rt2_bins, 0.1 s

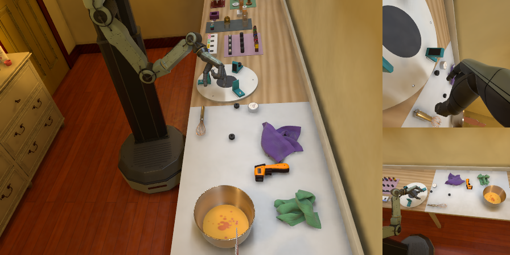R 325 486 100, 66 -25 -71, 34 94 -2, 50, tips 20 11 149, 20 108 150, 8 53 90, -14 48 80. Base. Camera 1621 335 1074, -72 -1 -70, 12 98 -14

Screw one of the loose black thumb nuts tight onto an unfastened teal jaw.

0 150 129 129 132 137 119 173 128 130 128 128 125 128 128 128 128 128 128 128 128 128 128
